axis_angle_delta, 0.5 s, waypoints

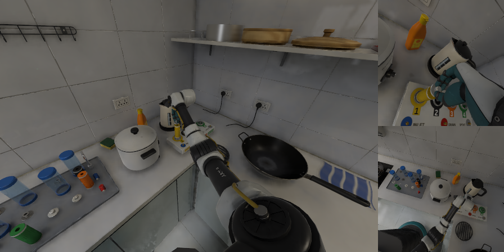R 623 -526 999, 0 0 -100, 96 -26 0, 7, tips 16 36 124, 24 58 125, 6 57 125, -10 42 56, -22 42 51. Base. Head -45 34. Camera 74 -68 1465, 56 -59 -58, -71 -71 2

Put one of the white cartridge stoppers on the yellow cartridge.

position: -0.2 0.0 -0.8; rotation: -0.51 -0.82 -0.24 0.1; gripper: 0.0; thumb: 0.1 1.6 -0.5; index: -0.2 -0.7 -0.3; middle: -0.1 -0.9 -0.4; ring: -0.1 -0.1 0.1; little: 0.1 -0.1 0.1
base: 0.0 0.0 0.0
head: 0.1 0.0
